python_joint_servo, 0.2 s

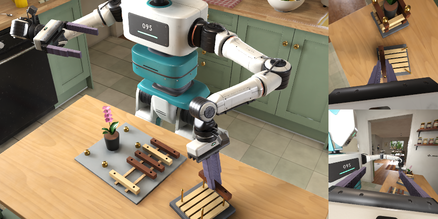R joints 63 37 -36 89 -36 82 -48, 412 -54 383, -37 93 -7, 93 35 -13, 128. L joints 91 74 -92 96 -106 91 97, 457 513 90, 7 28 -96, 97 -25 0, 17. Torso joints 398. Base. Camera 1130 837 952, -62 -48 -61, -61 80 -1
right.servo_j([1.105, 0.648, -0.631, 1.553, -0.634, 1.437, -0.830])
right.gripper.move(0.128)
left.servo_j([1.596, 1.296, -1.614, 1.679, -1.856, 1.592, 1.696])
left.gripper.move(0.017)
torso.move(0.398)
base.move(0.000, 0.000, 0.000)

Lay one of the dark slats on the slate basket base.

left.servo_j([1.586, 1.297, -1.617, 1.680, -1.860, 1.578, 1.700])
left.gripper.move(0.000)
